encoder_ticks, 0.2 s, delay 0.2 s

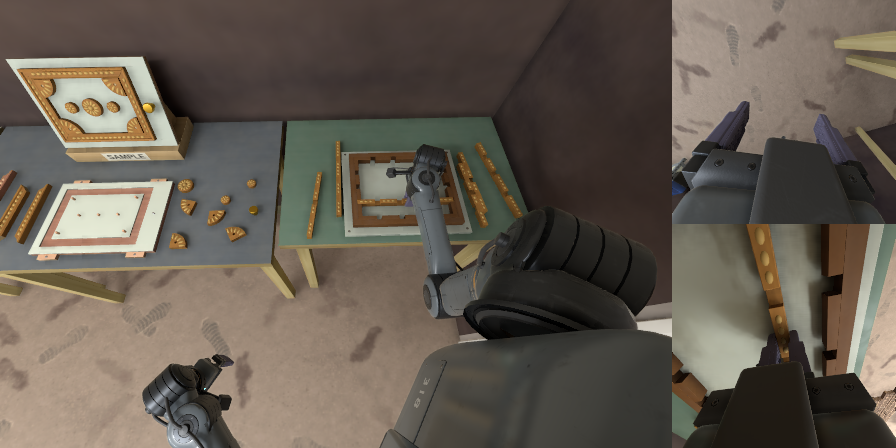R joints -2 3 53 99 23 -102 70, 237 -586 855, 0 2 -100, -56 83 2, 17. L joints 1 0 -12 95 2 -96 10, 432 168 827, 0 0 -100, 0 -100 0, 94. Torso joints 526. Base. Head -58 64. Camera 193 -53 1638, 24 -37 -90, -84 -54 0
2023,2082,2653,3173,2308,891,2848,17,2059,2049,1913,3128,2075,958,2157,94,526,0,0,2048,1393,2775

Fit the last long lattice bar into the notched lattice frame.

2016,2088,2641,3168,2310,894,2859,35,2059,2049,1913,3128,2075,958,2157,94,526,0,0,2048,1393,2775
